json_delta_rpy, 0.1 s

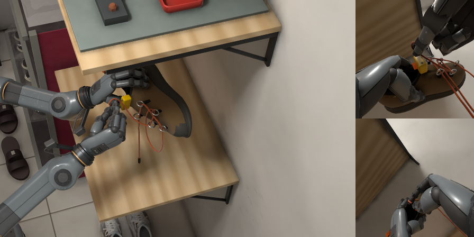R 569 -104 334, 55 82 19, 73 -57 38, 0, tips 8 39 122, 24 48 123, 6 45 64, -14 43 57. L 654 -58 305, 95 -27 -18, -19 -1 -98, 58, tips 18 -9 124, 27 -81 125, 6 -86 125, -16 -88 121. Camera 323 -1005 1558, 25 53 -81, 93 -36 5

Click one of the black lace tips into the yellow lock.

{"left": {"grip": 0.44}}
